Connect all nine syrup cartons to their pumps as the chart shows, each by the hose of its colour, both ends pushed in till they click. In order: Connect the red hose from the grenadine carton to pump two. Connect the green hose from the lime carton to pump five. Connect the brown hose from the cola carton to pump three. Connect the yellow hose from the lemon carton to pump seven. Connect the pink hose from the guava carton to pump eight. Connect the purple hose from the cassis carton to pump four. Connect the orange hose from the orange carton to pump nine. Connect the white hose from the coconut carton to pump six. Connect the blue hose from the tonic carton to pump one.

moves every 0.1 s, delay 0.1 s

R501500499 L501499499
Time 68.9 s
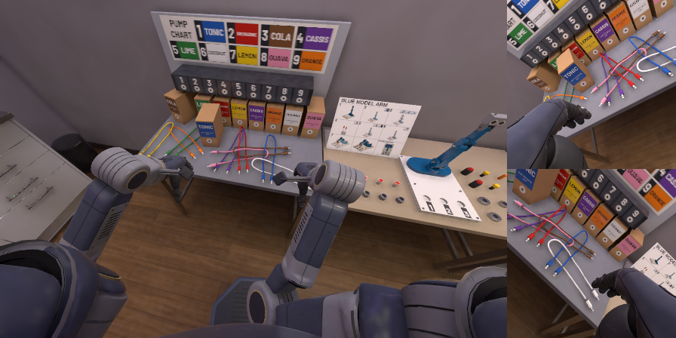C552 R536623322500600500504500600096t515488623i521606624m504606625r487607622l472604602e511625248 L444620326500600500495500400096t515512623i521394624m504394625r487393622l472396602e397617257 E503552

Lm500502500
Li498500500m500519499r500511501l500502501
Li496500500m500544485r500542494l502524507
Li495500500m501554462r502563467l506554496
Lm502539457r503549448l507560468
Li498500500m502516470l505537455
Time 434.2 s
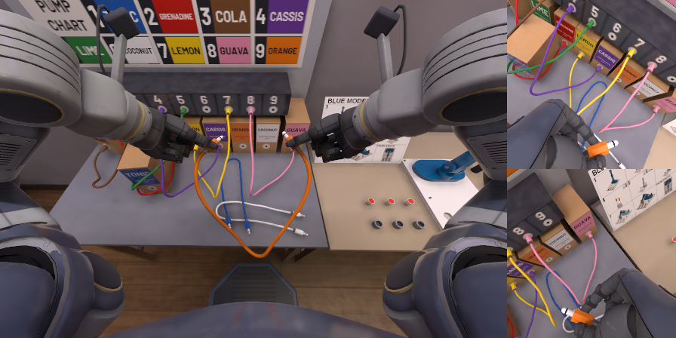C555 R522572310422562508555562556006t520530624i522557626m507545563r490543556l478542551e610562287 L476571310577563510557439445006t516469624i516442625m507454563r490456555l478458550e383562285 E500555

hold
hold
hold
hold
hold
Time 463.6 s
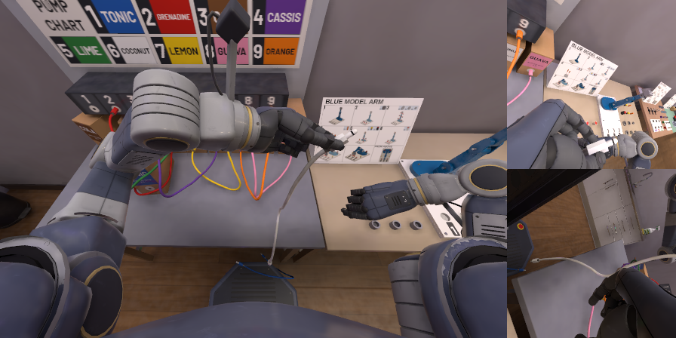C555 R569619296481589541409500459026t515518624i515575625m506544574r491540565l479538559e606612227 L531554297593519468480455413003t517466624i516440625m506455563r489457556l478458551e423583310 E500555

L503463504495501490500e507493505
L504460505496502489500t499477491i504525489l500500499e510494505
L504460505496502489500t498482494i503520492m500500499e511495505
L504460505497503489500t500479492i504523490e511494504
L504460505498503489500t503475490i504526488e513493504
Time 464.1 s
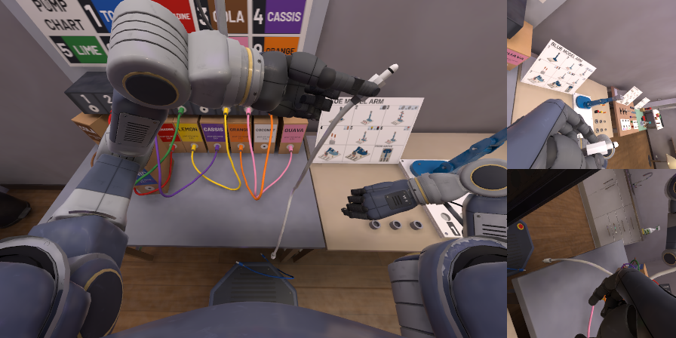C555 R569619296481589541409500459026t515518624i515575625m506544574r491540565l479538559e606612227 L534532300594499465468452418004t514467624i516440625m506455562r489457556l478458550e428578313 E500555

L504460505499504489500t505471488i505528486e513493504
L504461505501504489500t506469486i507531484m500500501e513494504
L503465503501503492500e511490504
L501470502500502495500i505531484
L499474500i506530484
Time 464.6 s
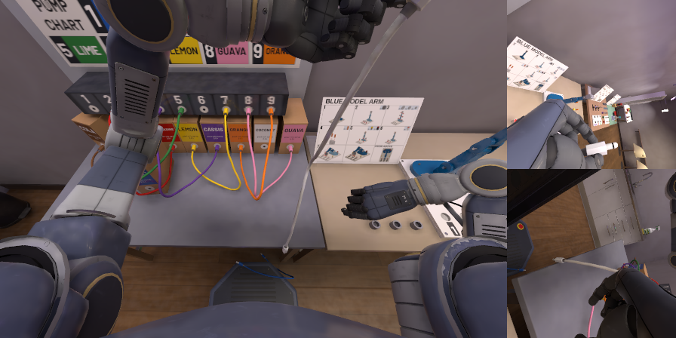C555 R569619296481589541409500459026t515518624i515575625m506544574r491540565l479538559e606612226 L536511303589483459455459421003t514466624i516440625m507455563r489457556l478458550e435573315 E500555

L498477499
L499478498
L499478498t506476490i504524489
L499478499t505484495i502516494m500499499
L498480499t505486496i502514495
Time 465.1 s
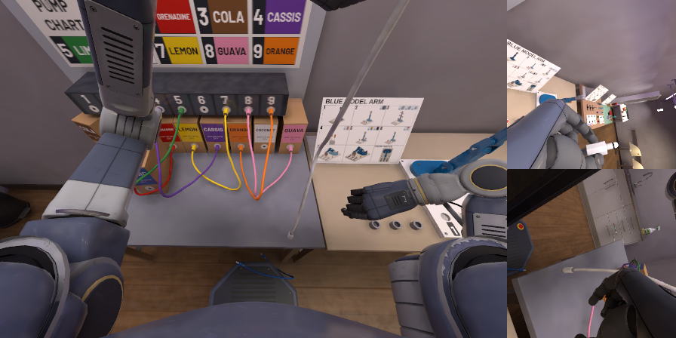C555 R569619296481589541409500459026t515518624i515575625m506544574r491540565l479538559e606612226 L536499303589482458455459421004t515467624i516440625m506455563r489457556l478458550e438564316 E500555

Lt503485495
L498501498
L499511499
L499517499e493513499
L499519499
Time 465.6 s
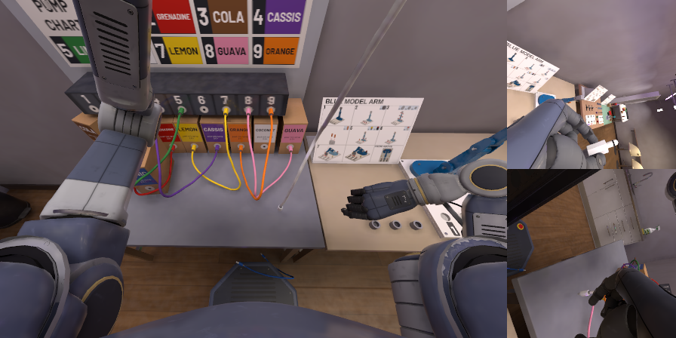C555 R569619296481589541409500459026t515518624i515575625m506544574r491540565l479538559e606612226 L536498303589482458454459421005t517467624i516440625m507454562r489457556l478458550e439561317 E500555

L498518498
L498516498
L498512498
L499507498
hold
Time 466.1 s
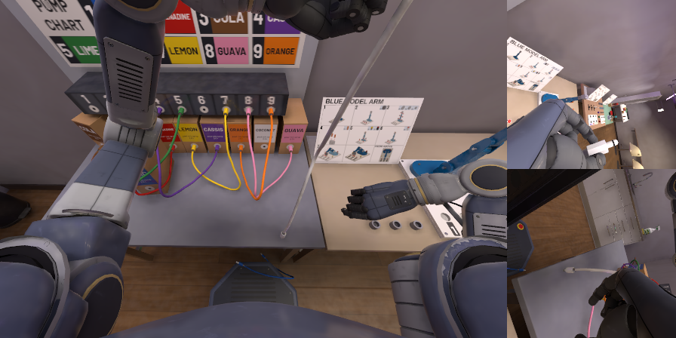C555 R569619296481589541409500459026t515518624i515575625m506544574r491540565l479538559e606612226 L536507303589481458454459421005t517467624i516440625m507454562r489457556l478458550e437569316 E500555

hold
hold
hold
hold
L498499499
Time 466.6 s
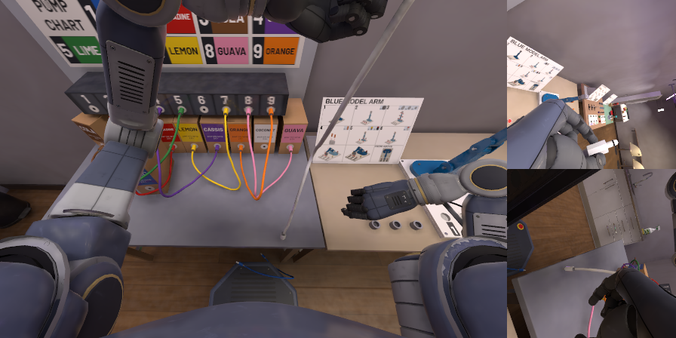C555 R569619296481589541409500459026t515518624i515575625m506544574r491540565l479538559e606612226 L536507303589482458454459421005t517467624i516440625m507454562r489457556l478458550e437570316 E500555

hold
hold
hold
hold
hold
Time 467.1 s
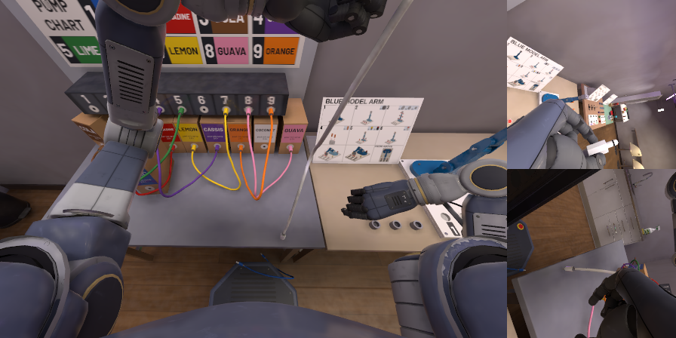C555 R569619296481589541409500459026t515518624i515575625m506544574r491540565l479538559e606612226 L536507303589482458455459421005t517467624i516440625m507454562r489457556l478458550e436570316 E500555

hold
hold
hold
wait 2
Re504494497
Re510485492
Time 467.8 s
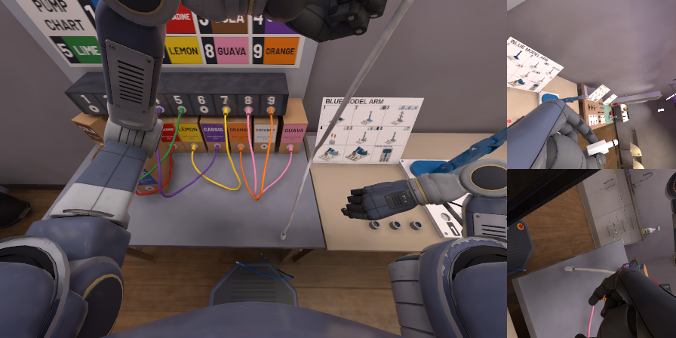C555 R569619296481589541409500459026t515518624i515575625m506544574r491540565l479538559e606612226 L536507303589482458454459421005t517467624i516440625m507454562r489457556l478458550e437570316 E500555

Re514479489
Re515477489
Re514475490
Re513474491
Re512474492
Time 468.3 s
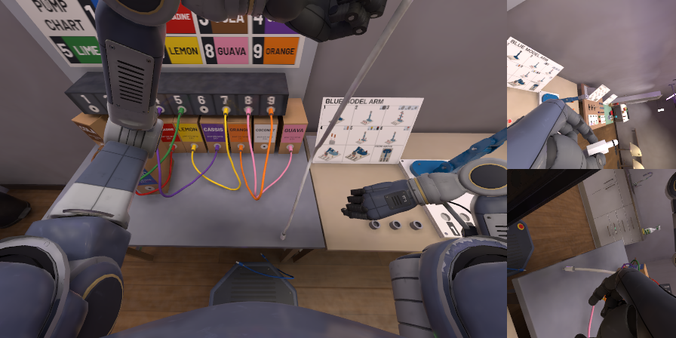C555 R569619296481589541409500459026t515518624i515575625m506544574r491540565l479538559e613601221 L536507303589482458454459421005t517467624i516440625m507454562r489457556l478458550e436570316 E500555

Re511474493
Re510473494
Re508476496
Re507479497
Re507475498
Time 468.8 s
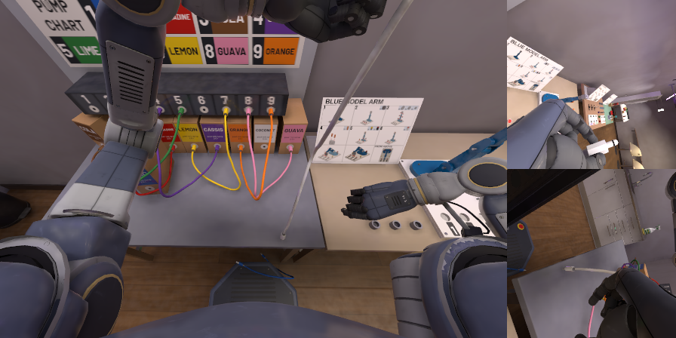C555 R569619296481589541409500459026t515518624i515575625m506544574r491540565l479538559e619586218 L536507303589482458454459421005t517467624i516440625m507454562r489457556l478458550e436570316 E500555

R498501498501499501500e507468498
R495506496502495503500e506471499
R491512492502491505500e502492502
R486521487504485509500e497516504
R481530483506479512500e494531505 L499499499
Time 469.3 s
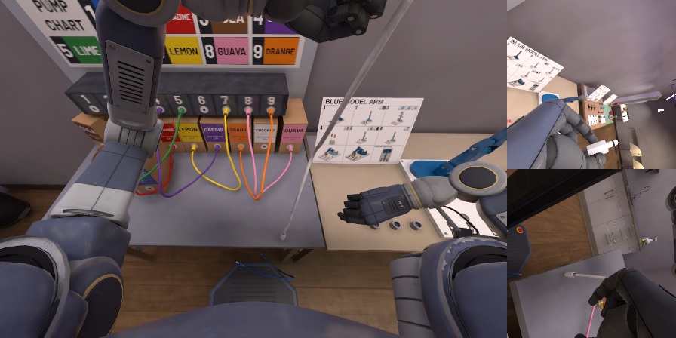C555 R566623294472587541414496449026t515518624i515575625m506544574r491540565l479538559e622575217 L536507303589482458454459421005t517467624i516440625m507454562r489457556l478458550e437570316 E500555

R478535481506475514500e494535510
R476536482506474514500e495532516
R475535484506476513500e495529519
R475533487505480511500e495526521
R474527492504486507500
